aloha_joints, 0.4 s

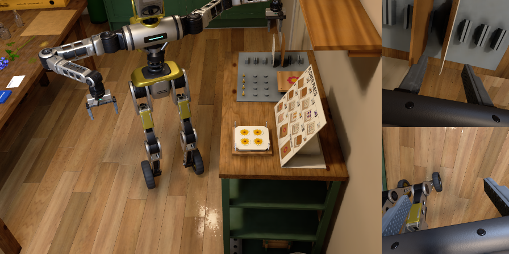R joints 92 89 -99 131 -94 85 -137, 299 -340 124, 0 0 -100, 0 -100 0, 110. L joints 90 129 -80 75 88 -100 -79, 29 708 206, 0 0 -100, -42 -91 0, 52. Torso joints 458. Base. Camera 1783 -290 1253, -72 18 -67, 31 95 -8
[1.565, 2.248, -1.389, 1.307, 1.530, -1.741, -1.374, 0.47, 1.606, 1.554, -1.725, 2.294, -1.648, 1.482, -2.397, 1.00, 0.458, 0.000, 0.000, 0.000]

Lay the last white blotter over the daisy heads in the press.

[1.601, 2.233, -1.486, 1.387, 1.534, -1.679, -1.280, 0.18, 1.606, 1.554, -1.725, 2.294, -1.648, 1.482, -2.397, 1.00, 0.458, 0.000, 0.000, 0.000]
